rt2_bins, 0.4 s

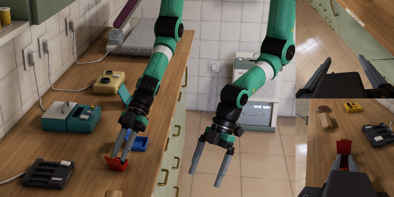R 444 -39 39, 72 20 -67, 26 -97 0, 21. L 330 199 24, 48 0 -88, 0 -100 0, 80. Base. Camera 1211 847 749, -65 -64 -41, -70 71 -1

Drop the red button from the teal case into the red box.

0 128 128 128 128 128 128 141 128 128 128 128 128 128 0 128 128 128
